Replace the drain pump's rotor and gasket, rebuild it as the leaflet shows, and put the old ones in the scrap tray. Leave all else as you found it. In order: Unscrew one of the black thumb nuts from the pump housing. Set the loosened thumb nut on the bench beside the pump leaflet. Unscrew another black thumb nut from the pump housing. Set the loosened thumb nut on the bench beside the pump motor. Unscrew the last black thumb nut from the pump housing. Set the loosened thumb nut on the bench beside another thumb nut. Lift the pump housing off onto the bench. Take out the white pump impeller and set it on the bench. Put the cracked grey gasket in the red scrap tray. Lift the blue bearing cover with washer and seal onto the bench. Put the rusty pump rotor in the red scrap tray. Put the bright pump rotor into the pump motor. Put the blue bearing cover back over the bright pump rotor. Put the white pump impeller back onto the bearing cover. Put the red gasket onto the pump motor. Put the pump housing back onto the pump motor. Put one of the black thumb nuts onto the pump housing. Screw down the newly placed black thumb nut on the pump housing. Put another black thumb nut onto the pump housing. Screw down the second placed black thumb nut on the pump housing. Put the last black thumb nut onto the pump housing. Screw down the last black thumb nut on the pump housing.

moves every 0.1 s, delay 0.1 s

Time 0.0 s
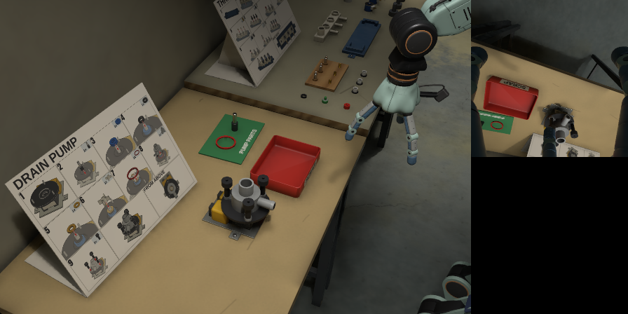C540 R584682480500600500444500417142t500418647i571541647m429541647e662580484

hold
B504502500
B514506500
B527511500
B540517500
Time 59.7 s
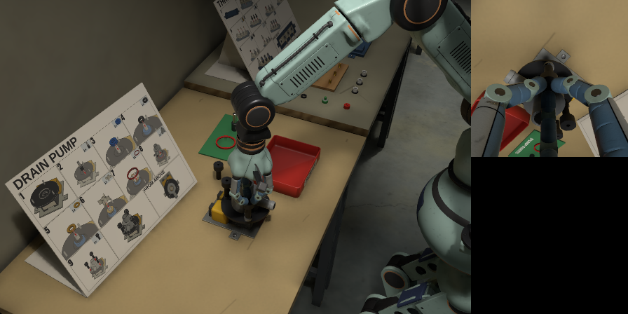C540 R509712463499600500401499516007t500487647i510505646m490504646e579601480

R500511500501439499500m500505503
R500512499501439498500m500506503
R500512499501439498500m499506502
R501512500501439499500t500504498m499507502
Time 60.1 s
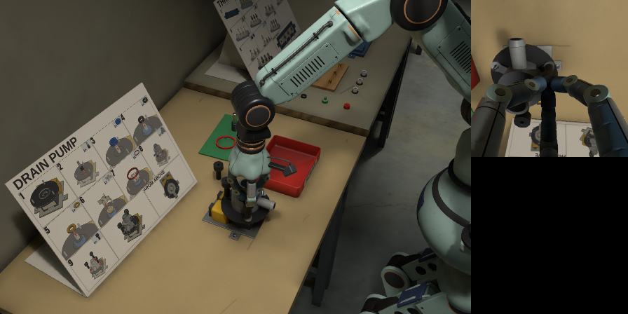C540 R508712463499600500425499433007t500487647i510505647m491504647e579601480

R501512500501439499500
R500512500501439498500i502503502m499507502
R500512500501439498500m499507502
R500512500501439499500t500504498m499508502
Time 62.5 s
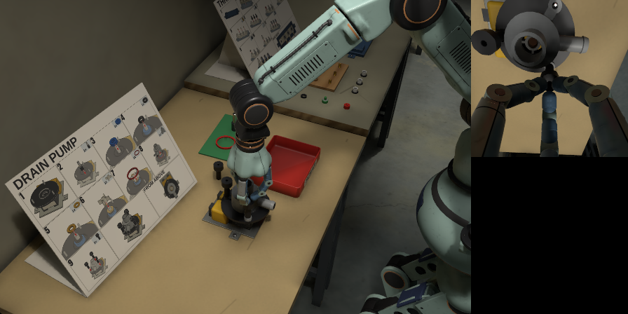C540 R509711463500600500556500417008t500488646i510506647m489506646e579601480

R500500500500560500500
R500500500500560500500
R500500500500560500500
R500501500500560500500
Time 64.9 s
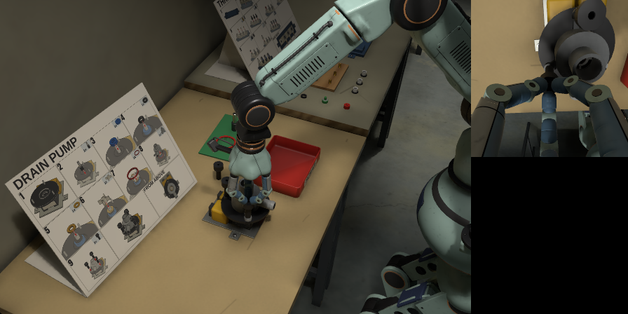C540 R509712463499600500580501560008t500488646i510506646m489505646e579601480

R501511499501439499500
R501511500501439499500m501500501
R501511500500439499500i501499501
R501511500500439499500t500499501
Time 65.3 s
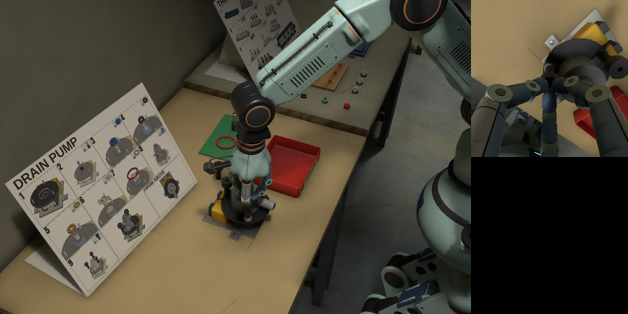C540 R508712462499600500505500600007t500489646i510507646m490506646e579601480

R501511500501438499500m501500501
R500512500501438499500
R500512500501439499500t500498501
R500512501501439499500m501500501
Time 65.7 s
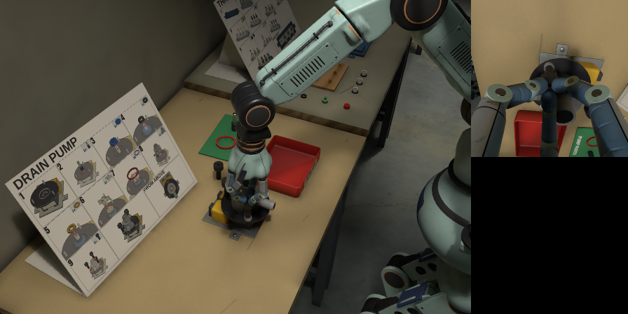C540 R509712462499600500425500566007t500489646i510506646m490506646e579601480

R500512501501439499500i502499501
R500512500500439499500t500499502m501501502
R500512500500439499500t500499502
R500512500501438499500
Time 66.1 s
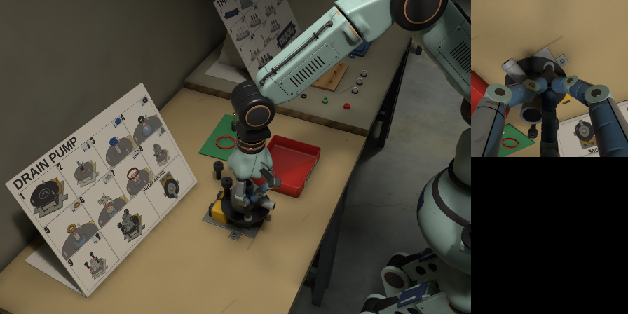C540 R509712463499600500401499483007t500488647i510505646m490505647e579601480

R500512500501439499500
R500512500500439499500i501500501m499501501
R500512500500438499500m499502501
R500512500500439499500t500498501
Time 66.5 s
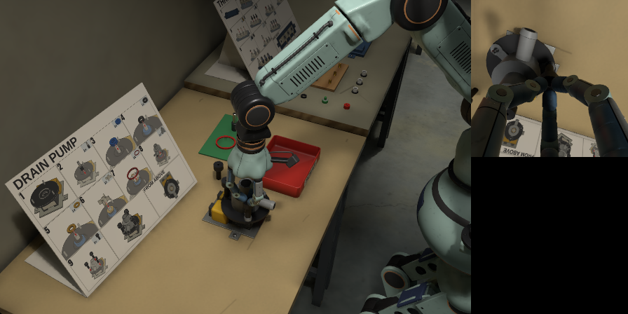C540 R509712463499600500452500413007t500489647i510505647m491505647e579601480

R500512500500439499500
R500512500500439499500m498502501
R500512500500439499500
R500512500501439499500
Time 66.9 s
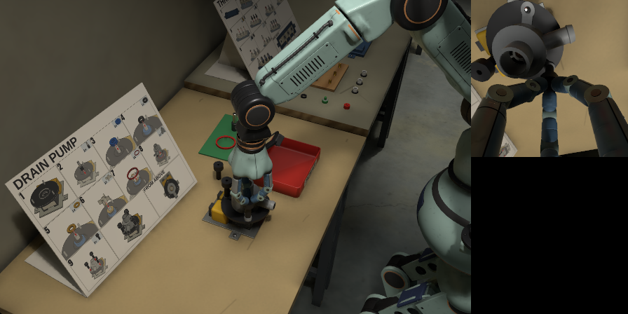C540 R509712463500600500548500413007t500489647i510506647m491505647e579601480

R500512499501439499500m498502501
R500512499500438499500
R500512499500438499500i502500501
R500508499500452499500t500497501
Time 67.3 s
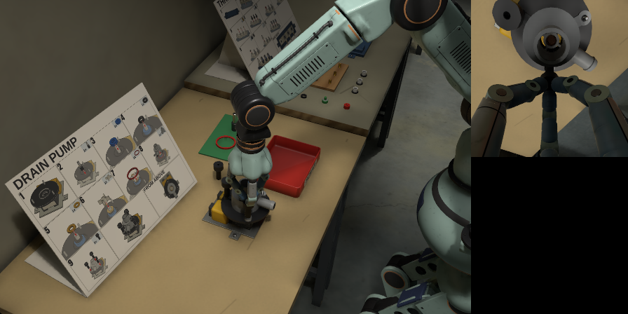C540 R509712463499600500596501472007t500489647i510506646m490506646e579601480

R500501499500475499500i502500501m498502501
R500497499
R500497500
Rt500501500i499500500m500499500
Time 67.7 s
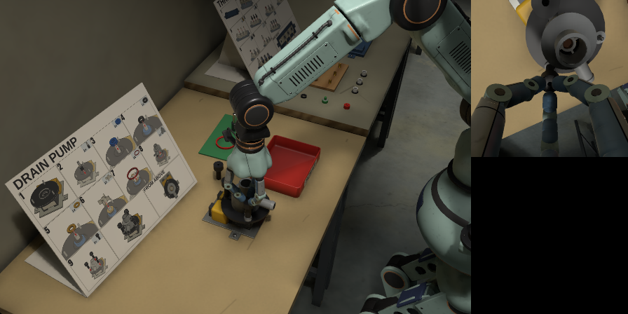C540 R509711463500600500600500504011t500486648i511506647m489507647e579601480

Rt500502499m501499499
Ri499500499
R500500500500513500500
R500500500500537500500
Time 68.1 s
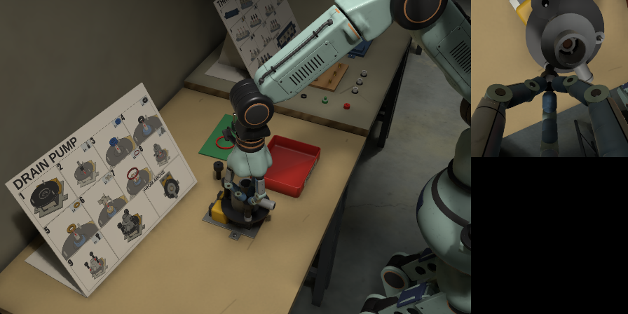C540 R509711463500600500600500502008t500488647i510506647m490506646e579601480

R500500500500554500500
R500501499500559500500
R500501499500560500500
R500500500500560500500
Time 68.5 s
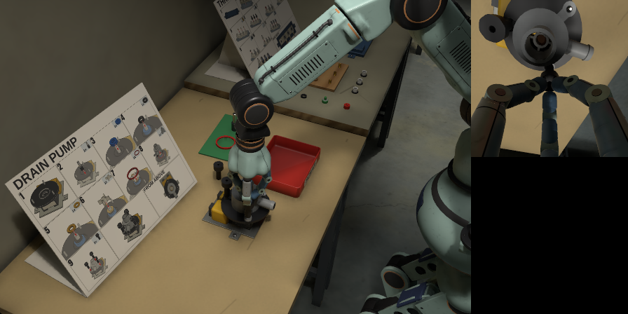C540 R509711463500600500572500431008t500488647i510506646m490506646e579601480

R500500500500560500500
R500500500500560500500
R500501500500560500500
R500501500500559500500
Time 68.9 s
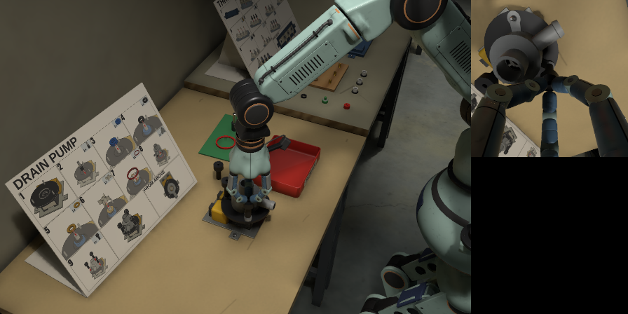C540 R509711463500600500490500400008t500488647i510506646m490506646e579601480

R500500500500559500500
R500500500500560500500
R500500500500560500500
R500501500500560501500
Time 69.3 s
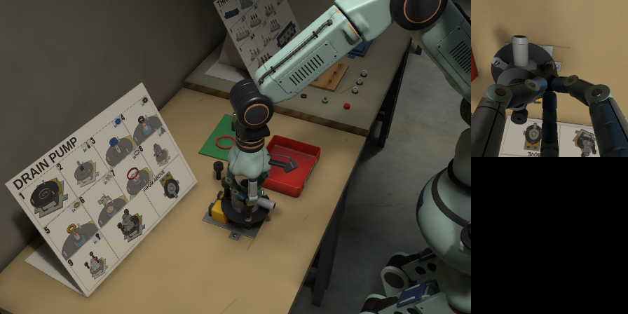C540 R509711463500600500417500445008t500488647i510506646m490506646e579601480

R500500500500560501500
R501500500500560500500
R500500500500559500500
R500500500500560500500
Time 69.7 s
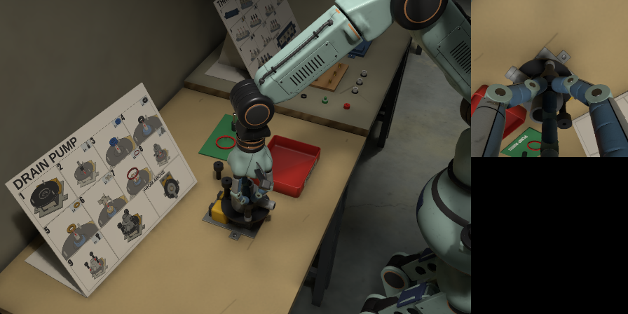C540 R509711463500600500405500531008t500488647i510506646m490506646e579600480

R500500500500560501500
R500501500500560501500
R500500500500559500500
R500500500499559500500
